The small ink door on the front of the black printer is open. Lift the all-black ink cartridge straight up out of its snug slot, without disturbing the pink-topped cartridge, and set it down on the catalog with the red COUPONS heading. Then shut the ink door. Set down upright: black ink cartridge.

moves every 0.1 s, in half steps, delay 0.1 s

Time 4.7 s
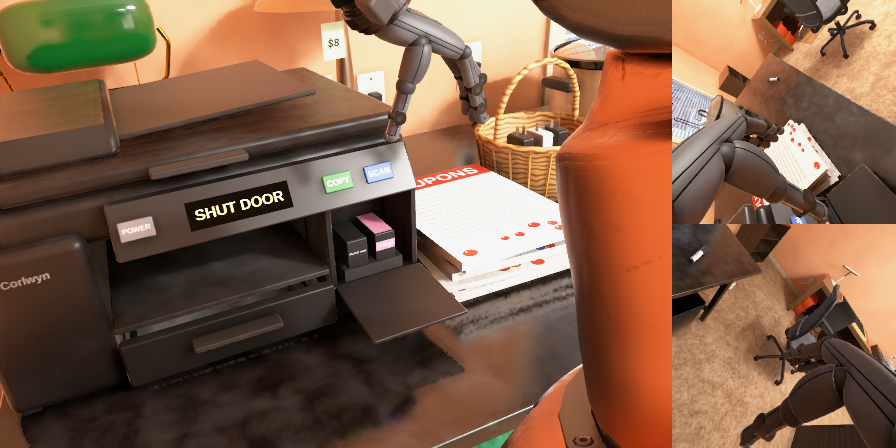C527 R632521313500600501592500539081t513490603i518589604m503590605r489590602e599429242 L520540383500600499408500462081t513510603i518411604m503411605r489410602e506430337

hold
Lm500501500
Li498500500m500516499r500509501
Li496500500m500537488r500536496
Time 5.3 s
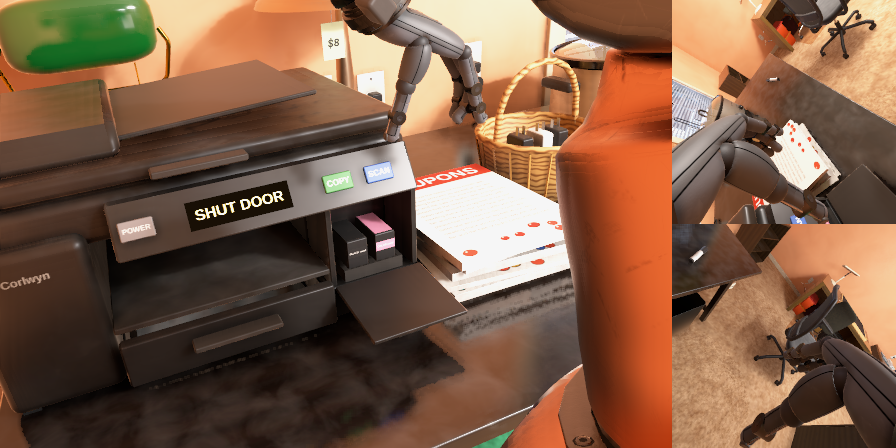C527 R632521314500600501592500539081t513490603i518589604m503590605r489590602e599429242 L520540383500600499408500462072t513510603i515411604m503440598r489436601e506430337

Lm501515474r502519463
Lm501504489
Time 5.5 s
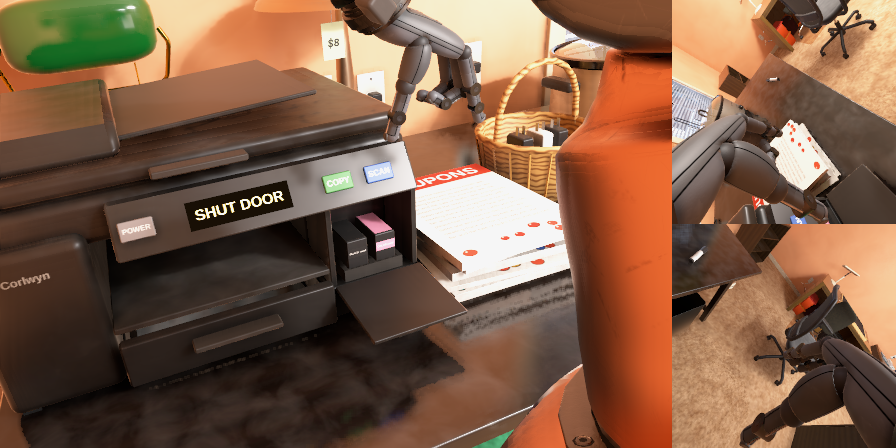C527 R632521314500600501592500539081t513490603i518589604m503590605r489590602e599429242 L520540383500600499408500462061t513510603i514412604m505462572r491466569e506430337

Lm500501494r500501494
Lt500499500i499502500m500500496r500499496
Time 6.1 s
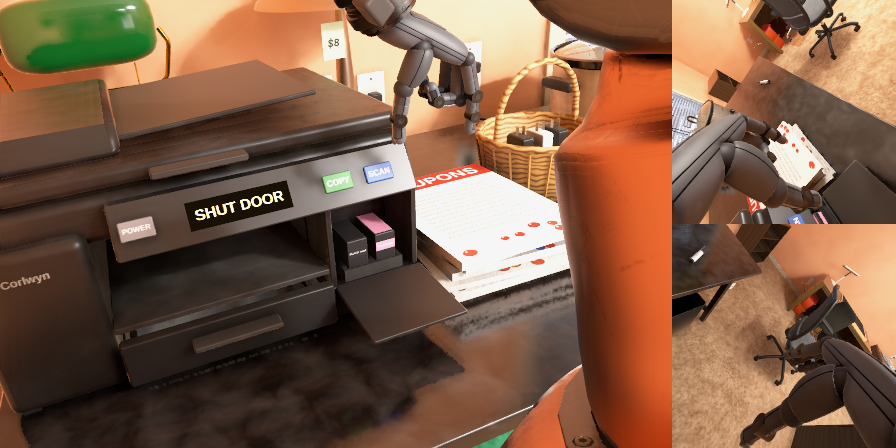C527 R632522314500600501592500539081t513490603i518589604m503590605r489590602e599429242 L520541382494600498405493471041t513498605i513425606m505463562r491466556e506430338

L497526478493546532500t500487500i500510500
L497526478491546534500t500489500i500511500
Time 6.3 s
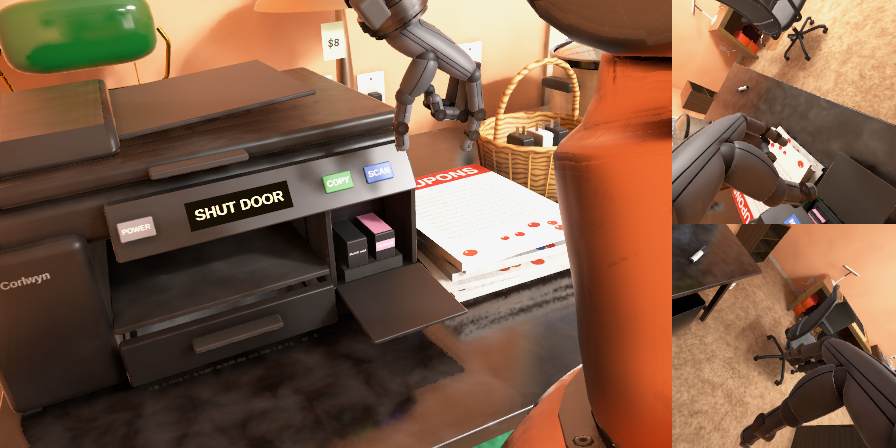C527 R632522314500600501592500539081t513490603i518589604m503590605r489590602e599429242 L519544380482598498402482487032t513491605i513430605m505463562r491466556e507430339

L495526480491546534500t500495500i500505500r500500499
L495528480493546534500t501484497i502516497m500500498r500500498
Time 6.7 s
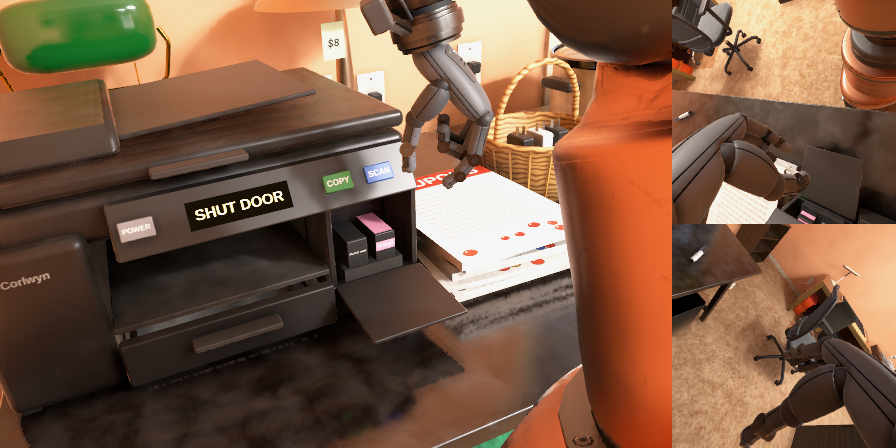C527 R632522314500600501592500539081t513490603i518589604m503590605r489590602e599429242 L517550376458591504412458522011t513477604i514444604m505464561r491466555e512432343

L491528486491548534500t499506501i499494501m500500501r500500501
L490528488493548534500
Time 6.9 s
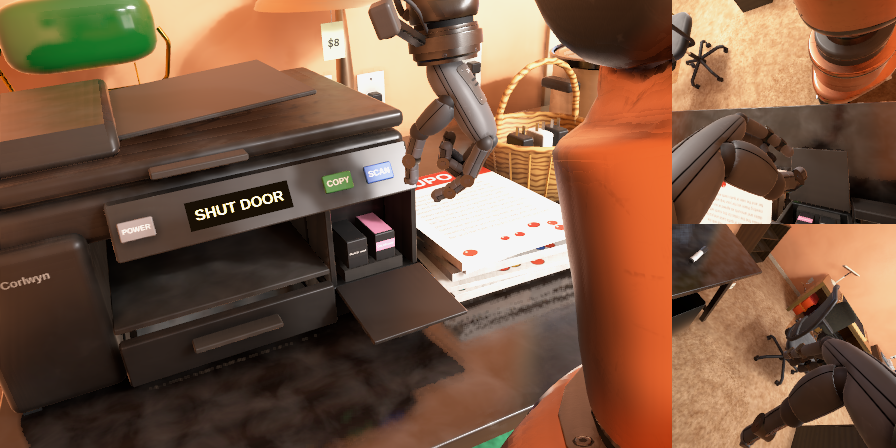C527 R632522314500600501592500539081t513490603i518589604m503590605r489590602e599429242 L516553374448585510423448539005t513474603i514449604m505464561r492466555e516434346

L488526492493548532500
L486526497493546532500
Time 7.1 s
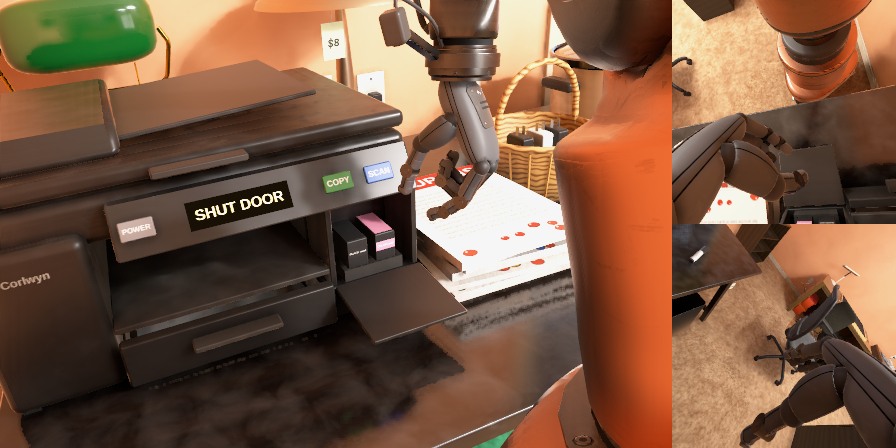C527 R632522314500600501592500539081t513490603i518589604m503590605r489590602e599429242 L515556374440578518439441553015t512480604i513441605m505464562r492466555e521436349

L484528501493546534500
L482528507493548534500
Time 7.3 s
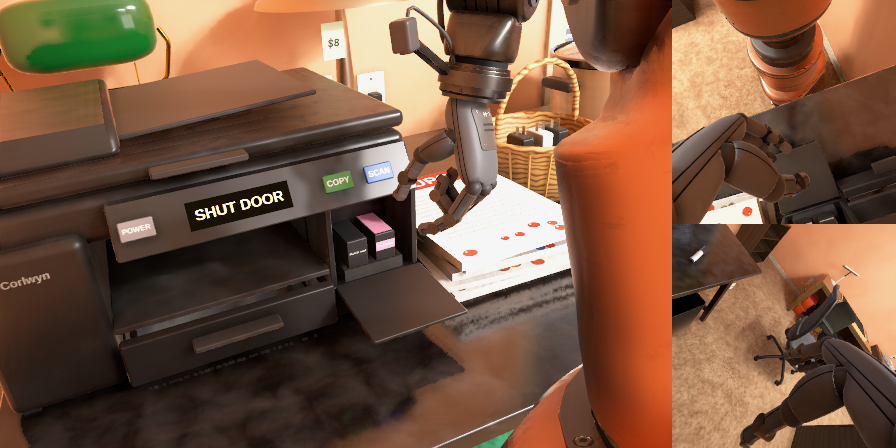C527 R632522314500600501592500539081t513490603i518589604m503590605r489590602e599429242 L513559374435571527457436563018t512482604i513440605m505464562r492466555e527439352

L482528511491548534500
L482528513493548534500
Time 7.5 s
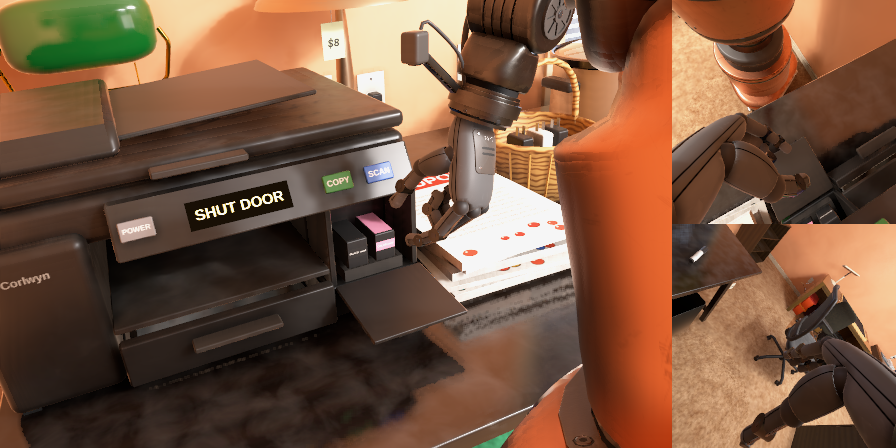C527 R632522314500600501592500539081t513490603i518589604m503590605r489590602e599429242 L511562375432563538478434571018t512482604i513440605m505464562r492466555e534443355

L484528513493548534500
L486528513493548534500
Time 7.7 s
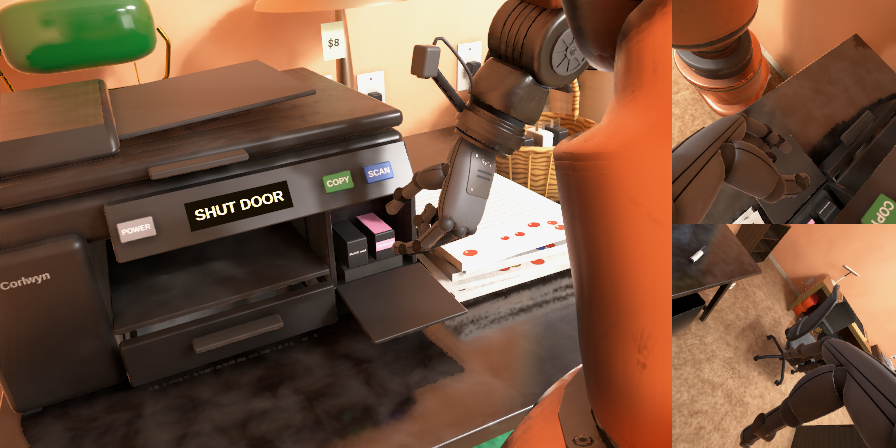C527 R632522314500600501592500539081t513490603i518589604m503590605r489590602e599429242 L509565377433556548500434575018t512482604i513440605m505464562r492466555e542448357

L487528515493546532500
L487528517493548532500
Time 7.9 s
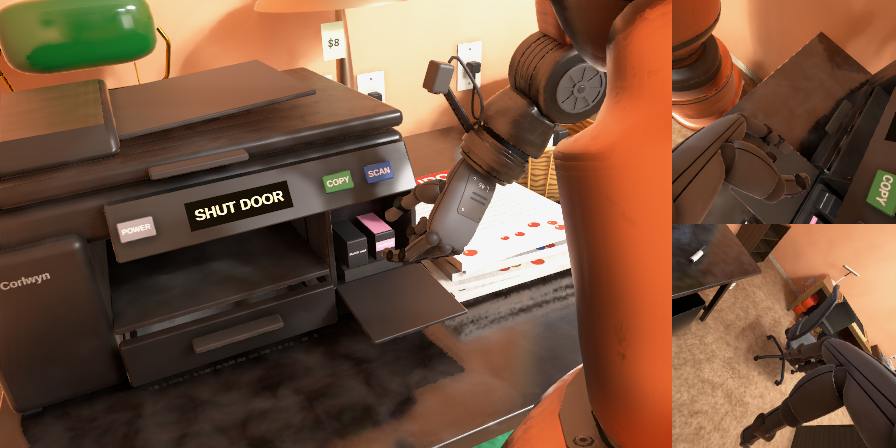C527 R632522314500600501592500539081t513490603i518589604m503590605r489590602e599429242 L507568379435549559521438575018t512482604i513440605m505464562r492466555e552455358

L487528517493548534500
L489528516493546532500
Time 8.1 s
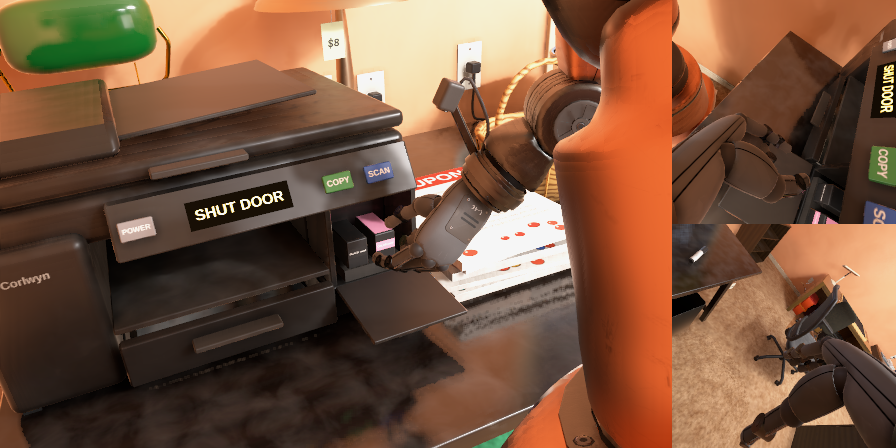C527 R632522314500600501592500539081t513490603i518589604m503590605r489590602e599429242 L506571381442543569542444571018t512482604i513440605m505464562r492466555e560463359

L491522514495536526500
L492514508497526518500
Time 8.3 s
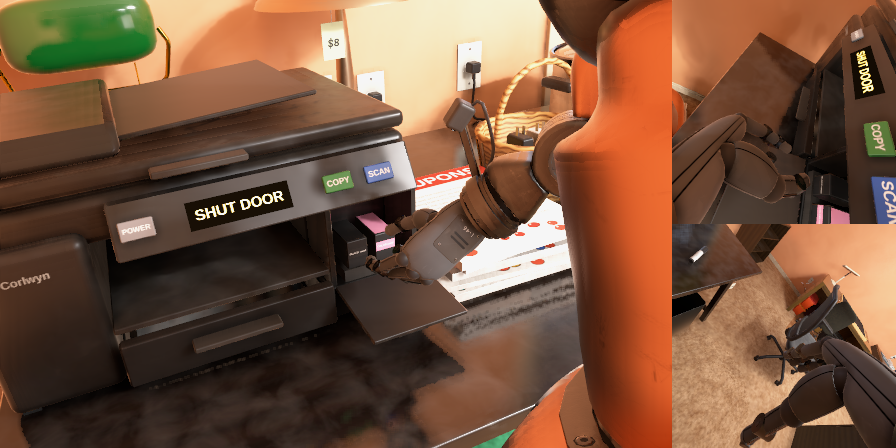C527 R632522314500600501592500539081t513490603i518589604m503590605r489590602e599429242 L505574383449538577560451564018t512482604i513440605m505464562r492466555e568472358

L496508504498514510500
hold
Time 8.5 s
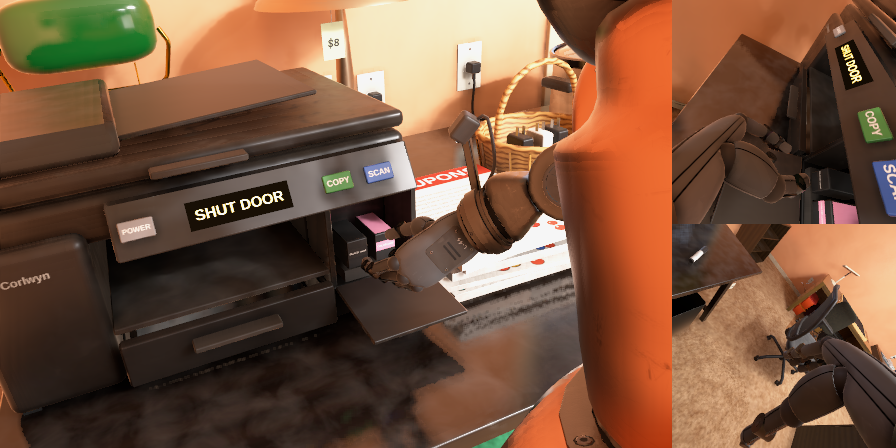C527 R632522314500600501592500539081t513490603i518589604m503590605r489590602e599429242 L505575384453536581567456559018t512482604i513440605m505464562r492466555e572478357

hold
L498500500500500500500
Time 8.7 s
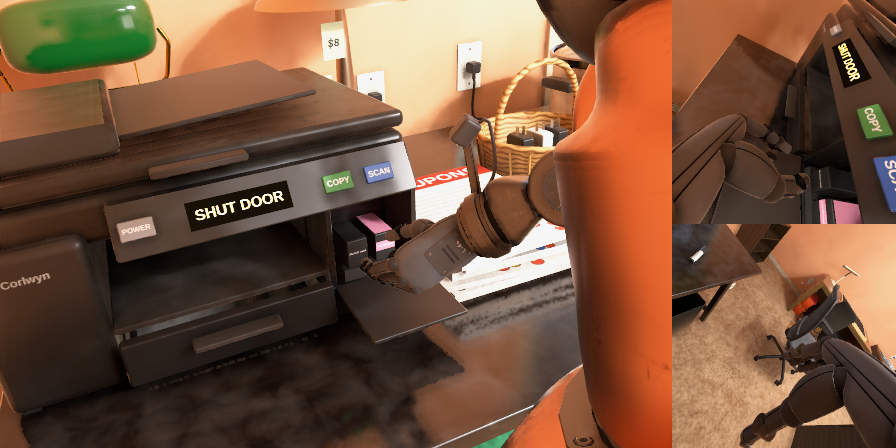C527 R632522314500600501592500539081t513490603i518589604m503590605r489590602e599429242 L505575384453536581568456559018t512482604i513440605m505464562r492466555e573479357

L492508512
L487516527
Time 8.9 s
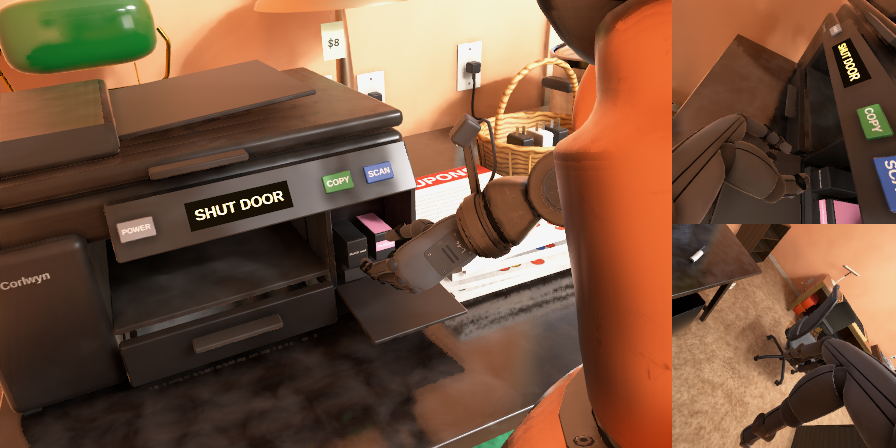C527 R632522314500600501592500539081t513490603i518589604m503590605r489590602e599429242 L504575385454536581568456559018t512482604i513440605m505464562r492466555e573479357

L481524537
L480526541500502500500
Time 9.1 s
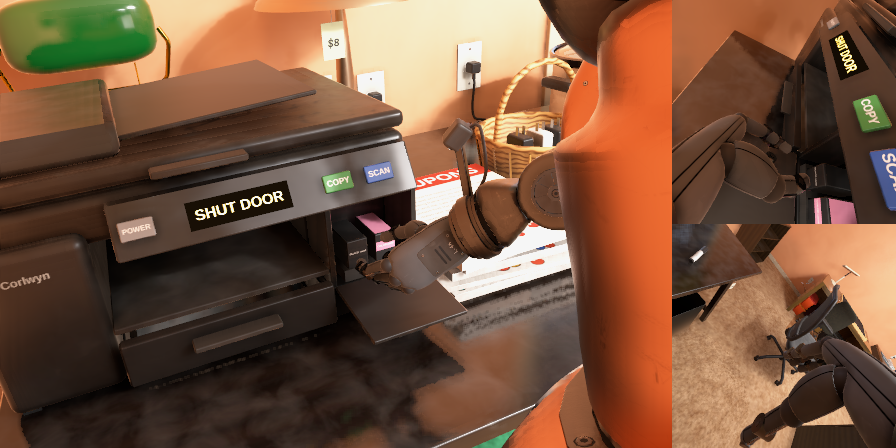C527 R632522314500600501592500539081t513490603i518589604m503590605r489590602e599429242 L503577388453536581568456559018t512482604i513440605m505464562r492466555e571481358

L481518537
L487508531
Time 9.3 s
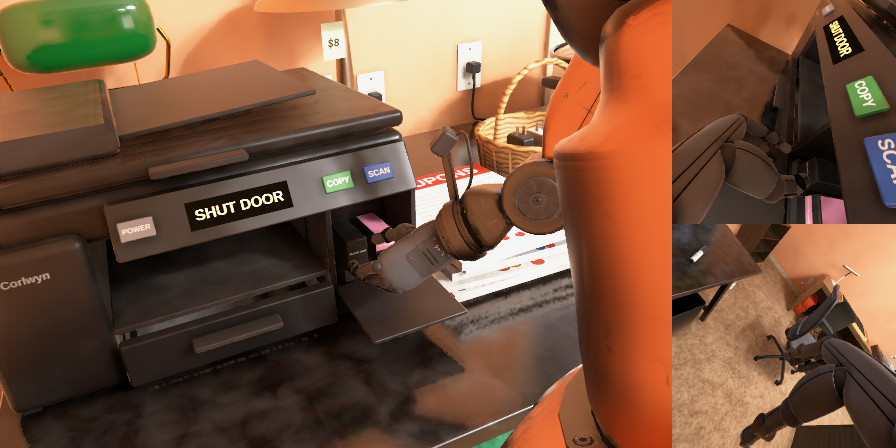C527 R632522314500600501592500539081t513490603i518589604m503590605r489590602e599429242 L501580393454536581569456558018t512482604i513440605m505464562r492466555e569484360

L489504524
L491502518
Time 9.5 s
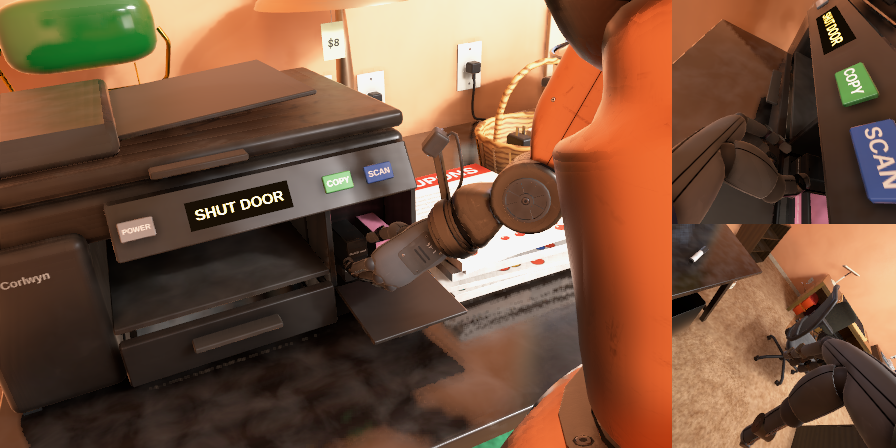C527 R632522314500600501592500539081t513490603i518589604m503590605r489590602e599429242 L499581396454536581569456558018t512482604i513440605m505464562r492466555e568486361

L491500514
L493498514
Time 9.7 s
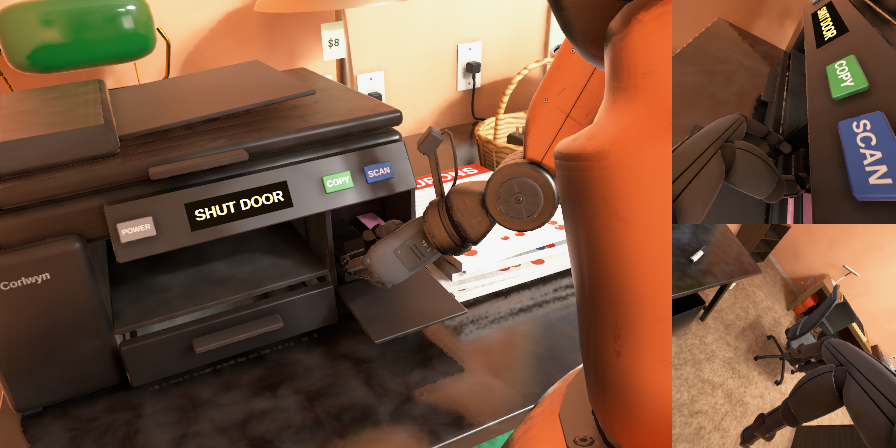C527 R632522314500600501592500539081t513490603i518589604m503590605r489590602e599429242 L498581398454536581569456558018t512482604i513440605m505464562r492466555e566486362

L493498514
L492500512
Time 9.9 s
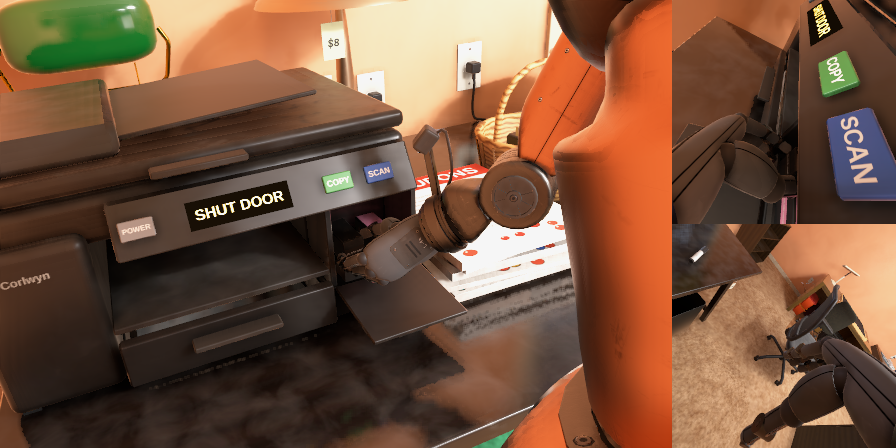C527 R632522314500600501592500539081t513490603i518589604m503590605r489590602e599429242 L498581400454536581569456558018t512482604i513439605m505464562r492466555e565486362

L496500506
Lt501500500
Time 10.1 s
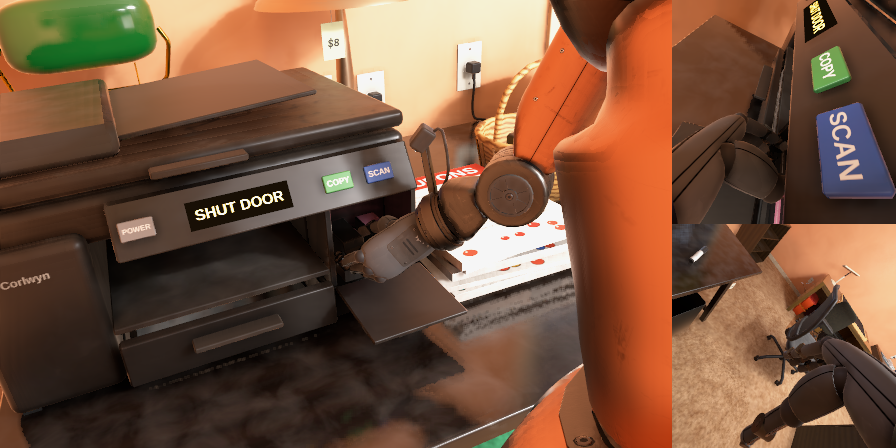C527 R632522314500600501592500539081t513490603i518589604m503590605r489590602e599429242 L497581401454536581569456558018t512483604i513440605m505464562r492466555e565487363

Li500499500
hold
Lt501497500i500502500
Lt501489498i501510498m500500498r500500498
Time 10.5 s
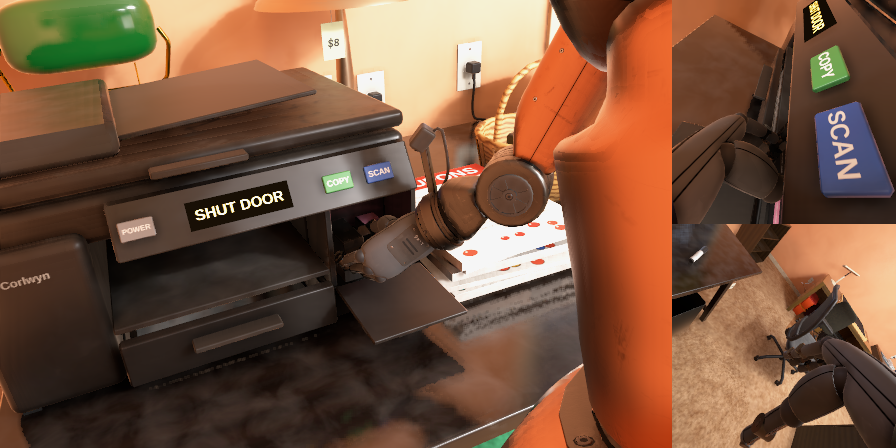C527 R632522314500600501592500539081t513490603i518589604m503590605r489590602e599429242 L497581401454536581569456558019t513483604i513439605m505464562r492466555e565487363

Lt501482496i502517496m500500497
Lr500500497
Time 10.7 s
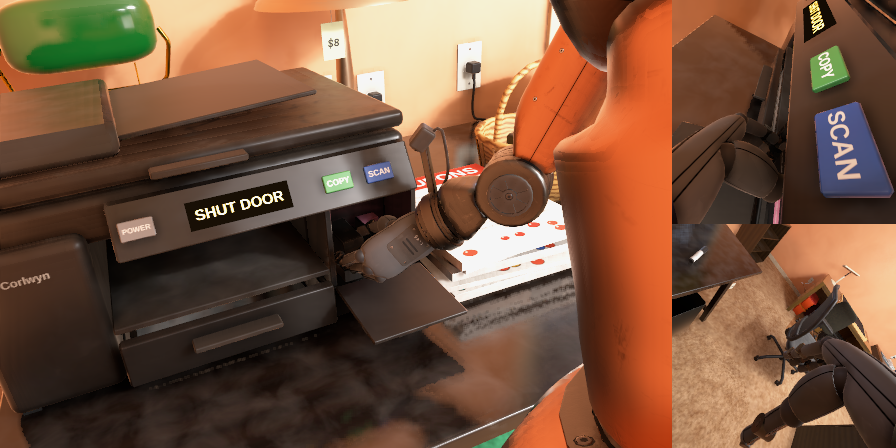C527 R632522314500600501592500539081t513490603i518589604m503590605r489590602e599429242 L497581401454536581569456558017t513481604i513440605m505464562r492466555e564487363

Lt501491498i501509498m500500497
Lt502493499i501507499r500500498
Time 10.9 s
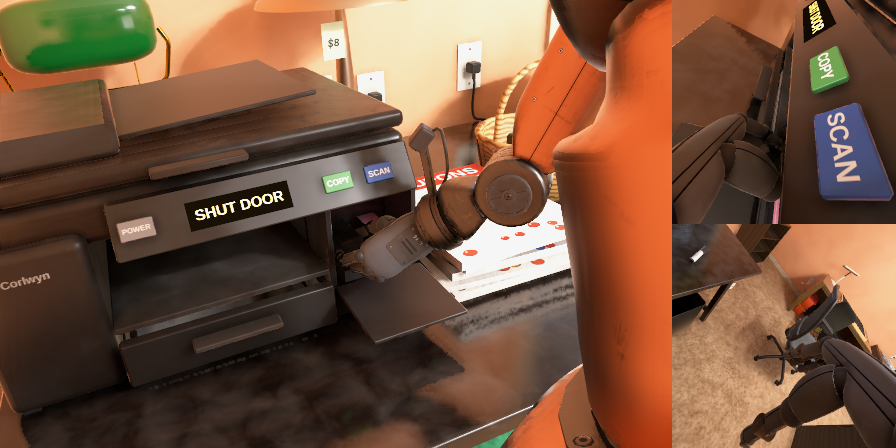C527 R632522314500600501592500539081t513490603i518589604m503590605r489590602e599429242 L497581401454536581569456558015t512480604i513441605m505464559r492466552e564487363

Lm500500497r500500498
Lr500500498
Lm500500497r500500498
L498498500
